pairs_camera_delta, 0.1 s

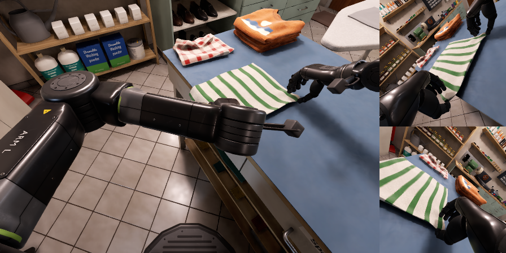R 342 -102 578, -5 47 88, -40 -82 41, 28, tips 15 25 125, 21 68 126, 4 68 125, -13 69 121, -27 71 110. L 101 2 505, 1 46 89, -6 89 -46, 28, tips 15 -25 124, 21 -69 125, 4 -68 125, -12 -69 122, -28 -71 109. Base. Head 0 49. Camera 1305, 0 -58 -81

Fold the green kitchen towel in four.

R: position x=+1 y=-17 z=-27 grip=+3 thumb thumb_x=+0 thumb_y=-1 thumb_z=+0 index index_x=+0 index_y=+1 index_z=+0 middle middle_x=+0 middle_y=+2 middle_z=+0 ring ring_x=+0 ring_y=+2 ring_z=+0 little little_x=+0 little_y=+1 little_z=+0 | L: position x=+0 y=-17 z=-27 grip=+3 thumb thumb_x=+0 thumb_y=+2 thumb_z=+0 index index_x=+0 index_y=-1 index_z=+0 middle middle_x=+0 middle_y=-2 middle_z=+0 ring ring_x=+0 ring_y=-1 ring_z=+0 little little_x=+0 little_y=+0 little_z=+0 | base forward=+0 left=+0 turn_left=+0.0 | head pan=+0.0 tilt=-0.1
